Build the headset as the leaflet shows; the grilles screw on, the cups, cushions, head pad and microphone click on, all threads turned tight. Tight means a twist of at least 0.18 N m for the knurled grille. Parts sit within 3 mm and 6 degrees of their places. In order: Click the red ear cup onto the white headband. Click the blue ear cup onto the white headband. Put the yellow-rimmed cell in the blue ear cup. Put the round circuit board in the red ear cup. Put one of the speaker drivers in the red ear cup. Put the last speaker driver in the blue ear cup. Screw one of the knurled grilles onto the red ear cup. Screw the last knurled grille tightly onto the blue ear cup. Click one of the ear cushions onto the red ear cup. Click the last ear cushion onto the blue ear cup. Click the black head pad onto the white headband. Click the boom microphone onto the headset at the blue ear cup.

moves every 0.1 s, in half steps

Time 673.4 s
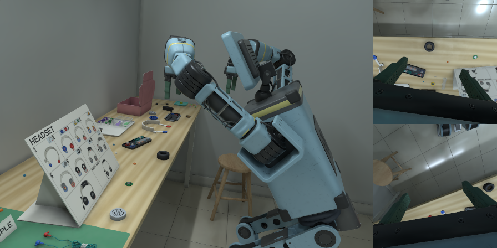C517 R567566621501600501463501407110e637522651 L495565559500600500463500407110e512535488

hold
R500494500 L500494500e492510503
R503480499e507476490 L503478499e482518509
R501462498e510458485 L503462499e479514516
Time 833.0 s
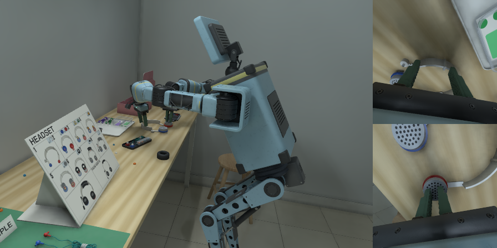C517 R488636687500600500407500537014e554583728 L452635665520597513447500585060e481575592

R499500502500500500540 L499500502500500500460
R500500500500500500540 L500500500500500500460
R500500500500500500540 L500500500500500500462
R500500500500500500533
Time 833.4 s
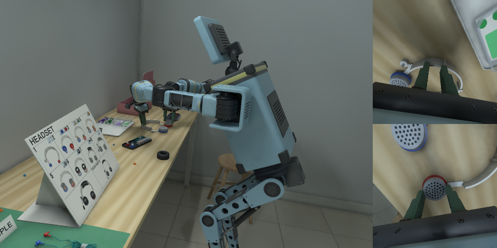C517 R488636687500600500407500537051e554583728 L452635665520597513447500585016e481575592

hold
hold
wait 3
R500502500 L500504500
R500506500e501494503 L500506500
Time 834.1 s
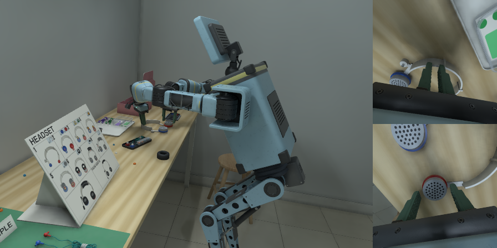C517 R488636687500600500407500537062e554583728 L452636665520597513447500585014e481575592

R500512500 L500510500
R500512500 L500510500
R500510500 L500510500
R500508500 L500514500
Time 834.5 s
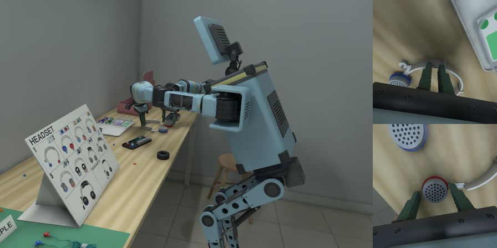C517 R488639687500600500407500537062e554583728 L452637665520597513447500585014e481576592

hold
hold
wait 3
R496502503
hold
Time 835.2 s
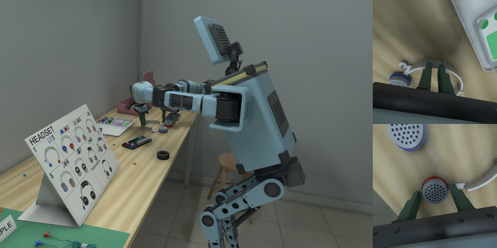C517 R488639688500600500407500537062e554583728 L452637665520597513447499585013e481576592

hold
hold
R500502500500500500460
R500502500500500500460
R497502501500500500460
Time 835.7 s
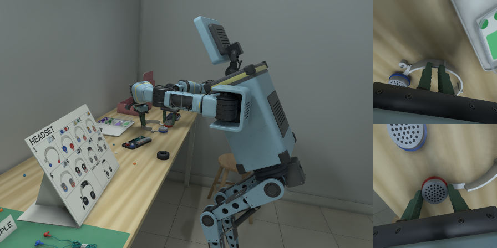C517 R488639687499600500407499537051e554583728 L452637665520597513447499585013e481576592

R497500501501500498490
R497500501500500500490
R497502501500500500490
R499504502
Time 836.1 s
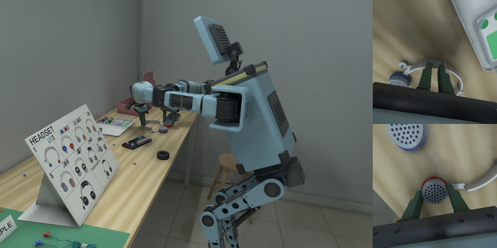C517 R488639687500600500407500537051e554583728 L452637665520597513447499585014e481576592

R497508501
R497512501
R497518501
R499520502498498499500
R499520502498494499500
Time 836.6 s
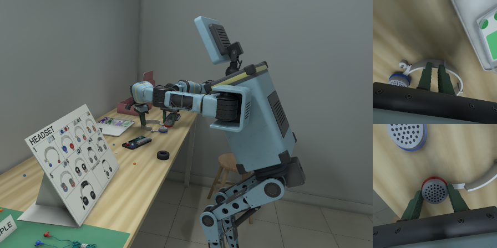C517 R488639687500600500407500536051e554584728 L452637665520597514447499585014e481576592

R499520502500492500500
R497520501500492500500
R497520501501490498500
R497520501500490500500
